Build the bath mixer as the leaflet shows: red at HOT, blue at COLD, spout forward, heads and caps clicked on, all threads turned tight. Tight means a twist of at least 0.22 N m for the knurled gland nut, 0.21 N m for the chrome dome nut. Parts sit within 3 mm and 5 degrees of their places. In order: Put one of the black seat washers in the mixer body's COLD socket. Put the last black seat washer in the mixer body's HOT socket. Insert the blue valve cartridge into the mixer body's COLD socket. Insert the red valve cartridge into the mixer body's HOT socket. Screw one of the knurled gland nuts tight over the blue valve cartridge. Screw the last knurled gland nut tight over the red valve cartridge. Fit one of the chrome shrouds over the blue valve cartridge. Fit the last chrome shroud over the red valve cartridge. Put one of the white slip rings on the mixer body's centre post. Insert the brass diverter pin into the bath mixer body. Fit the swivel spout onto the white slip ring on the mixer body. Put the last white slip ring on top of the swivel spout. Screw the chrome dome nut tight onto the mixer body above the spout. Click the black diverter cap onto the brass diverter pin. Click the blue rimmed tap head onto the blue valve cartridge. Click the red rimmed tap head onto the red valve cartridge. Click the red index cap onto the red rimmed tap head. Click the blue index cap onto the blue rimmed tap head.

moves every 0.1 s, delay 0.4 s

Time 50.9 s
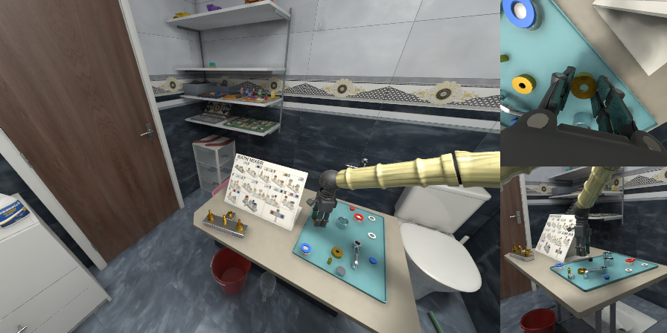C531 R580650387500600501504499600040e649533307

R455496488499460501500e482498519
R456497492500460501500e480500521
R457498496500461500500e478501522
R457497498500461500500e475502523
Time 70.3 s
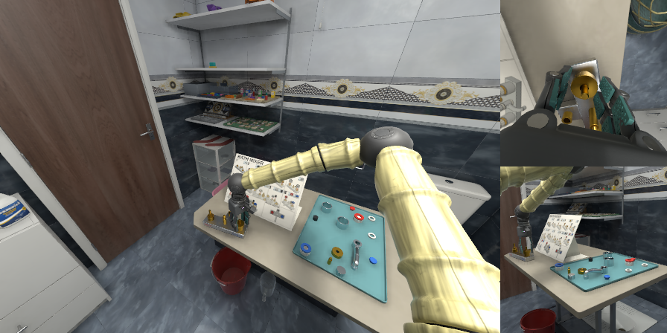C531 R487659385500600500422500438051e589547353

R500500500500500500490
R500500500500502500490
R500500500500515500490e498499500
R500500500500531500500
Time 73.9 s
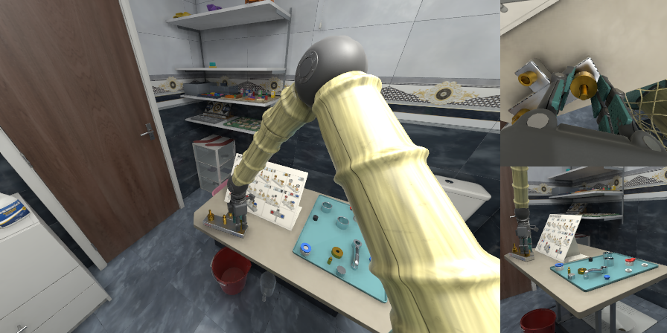C531 R487659385500600499533499406041e534503334

R500500500500499500510
hold
R500500500500500500500
hold
R499500500500498500500
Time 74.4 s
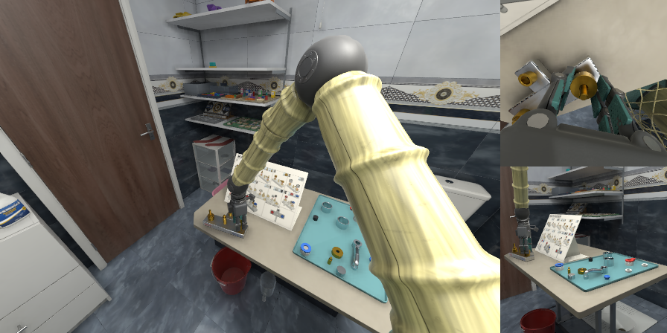C531 R487659384500600499533499406041e534503334

R499500501501484500500
R500500501501468500500
R501500500500456500500e531510512
R501500500500450499500
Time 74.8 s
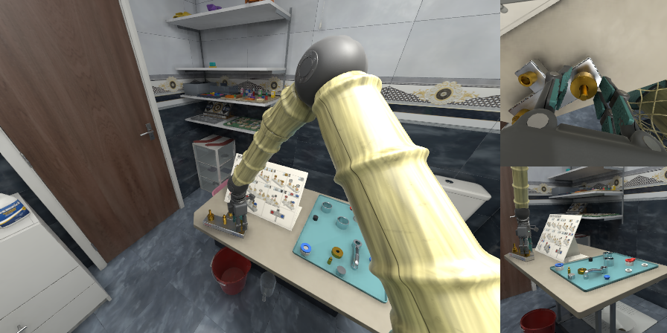C531 R488659385500600499533499406051e534503334

R500500500500447500500e537517514
R499499500500447500500
R500500500500447500500e535520513
R500500500500447500500
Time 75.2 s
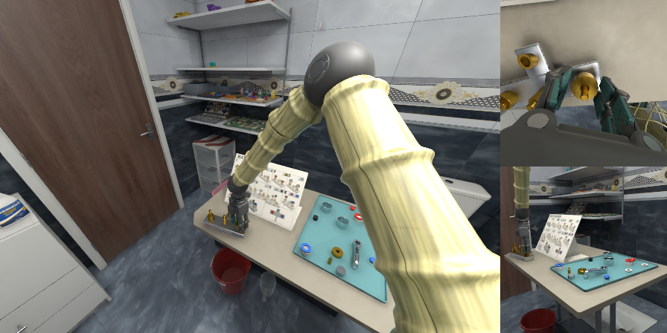C531 R488659385500600500569500428051e541505337

R500500500500446500500e531521511
R500500499500447500500e529522510
R500500499500447500500e526522509
R500500500501446500500e523521508
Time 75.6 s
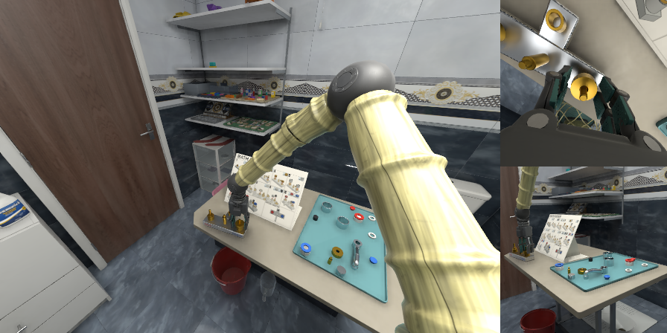C531 R487659385500600500600500499051e556512342

R499500500501446500500
R499500500500447500500e519520506
R500500499500447499500e518521506
R500500500500447500500
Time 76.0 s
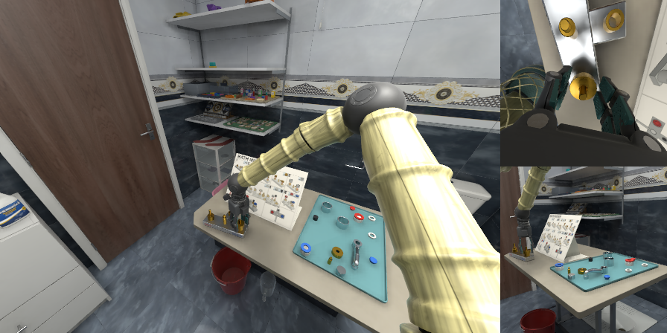C531 R488659385500600500569500572051e569522347

R500500500500446500500e515518504
R500500499500447500500
R499500499500447500500e512515503
R500500500501448500500
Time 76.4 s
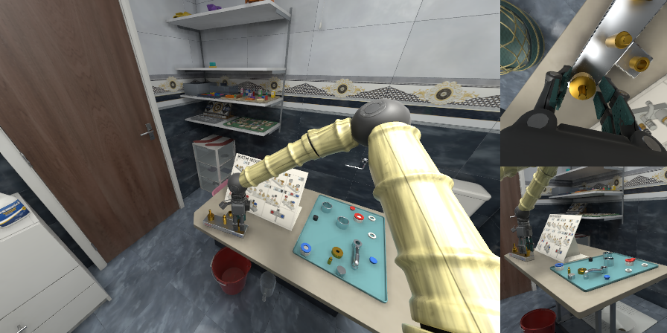C531 R488659385500600500496500600051e578530350

R500500500501449500500e510515503
R500500499500450500500
R500501500500449500500e509514502
R500500500500448500500
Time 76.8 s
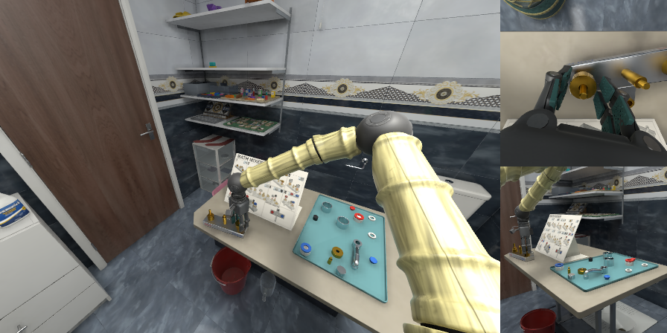C531 R487659385500600500425500566051e583537351

R499500500500452500500e506512502
R499499500501458500500
R500500500500472500500e504507501
R500500500500488500500
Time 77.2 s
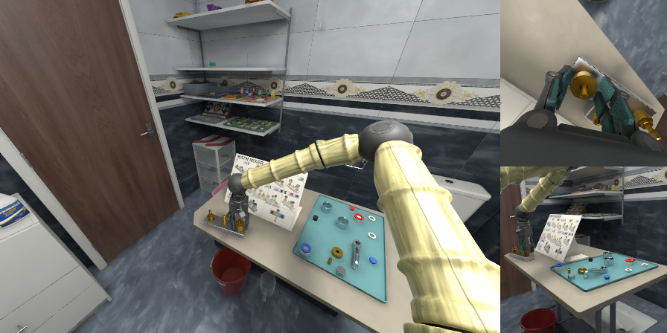C531 R488659385500600500401500486051e588545352

hold
hold
R500500499500500500460
R500500499500500500460
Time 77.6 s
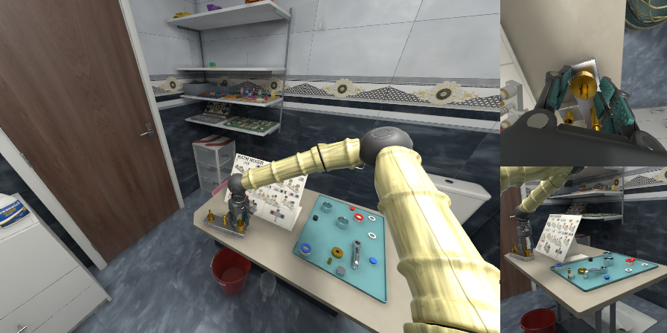C531 R487659385500600500421500439051e589547353

R500500500500500500460
R500500500500500500490
R500500500500504500490
R500500500500519500490
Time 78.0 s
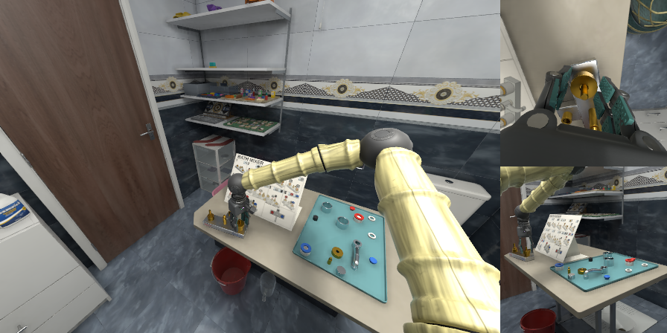C531 R487659385500600500422500437049e590548353

R500500500500534500500e496494499
R499500500500544500500
R499500500500548500500e493490499
R499500500500550500500
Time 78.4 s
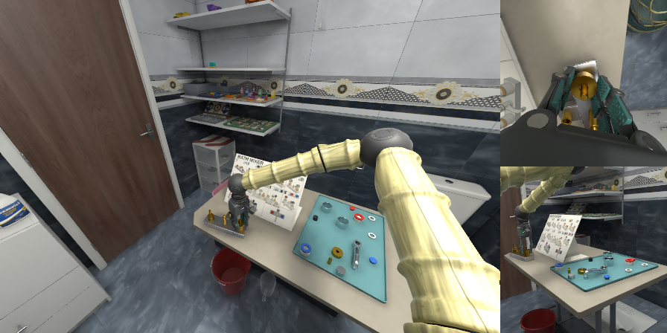C531 R488659385500600500421500439040e590547353

R499500500499551500500e493488498
R499500500499551500500e492489498
R499500500500550500500
R499500500500551500500e490487498
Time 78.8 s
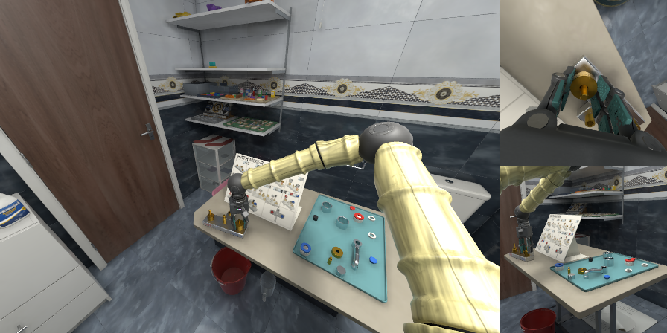C531 R487659385500600500400500495040e587543352

R499500501500551500500
R499500501500551500500e488485497
R499500501500550500500
R499500501500550500500e485483496
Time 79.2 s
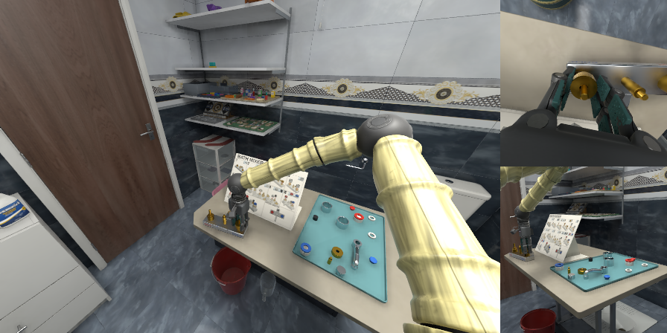C531 R487659385500600500425500566040e583537351

R499500501500550500500
R499500501500551500500e483483495
R499500501500551500500
R499500501500551501500
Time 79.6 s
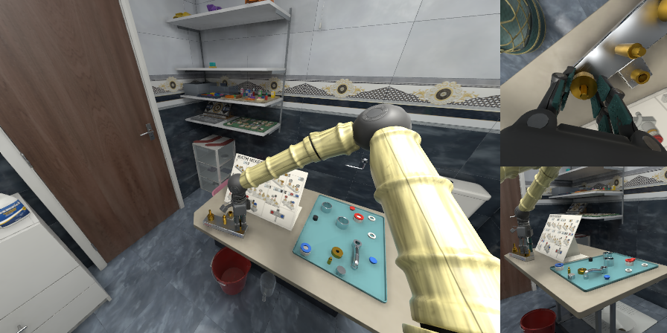C531 R488659385500600500492500600040e578531350

R499500502500549501500e479482493
R499500502500544500500
R499500502500538500500e482487494
R499500502500528500500
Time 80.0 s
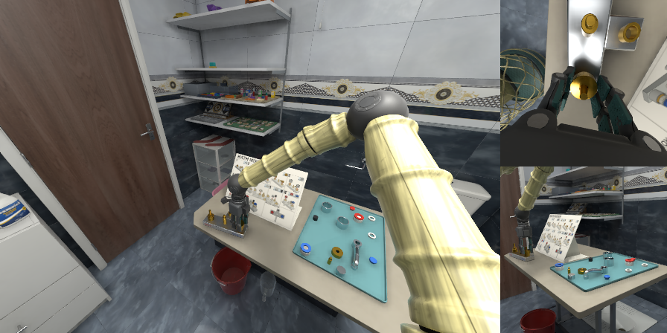C531 R488659385501600500563500578040e570523348

R499500502500519501500
R499500502500516501500
R499500502501516500500
R499500502501516500500e491494497
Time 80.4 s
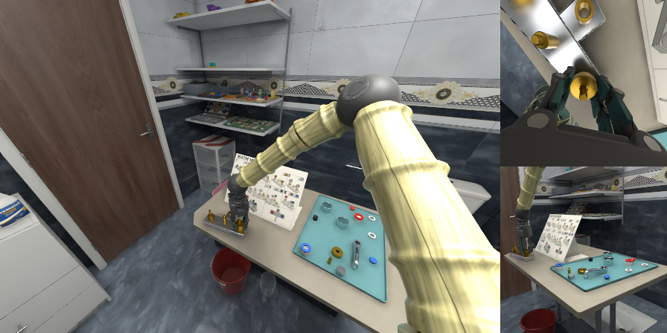C531 R488659385501600500598499517040e560515344

R499500502501516500500
R499500502500512500500
R499500502500508501500
R499500501501507501500
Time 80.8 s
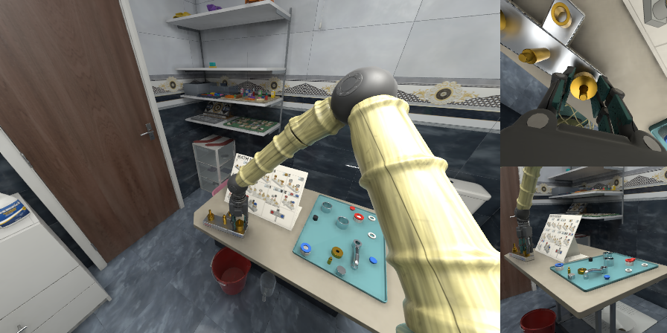C531 R487659385500600500600499496040e557513343

R500500500500499500500
hold
hold
hold
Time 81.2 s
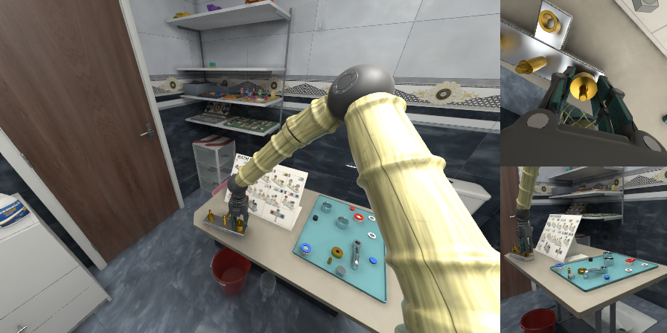C531 R488660385501600499598499480040e555512342

hold
R500500500500498500519
hold
hold
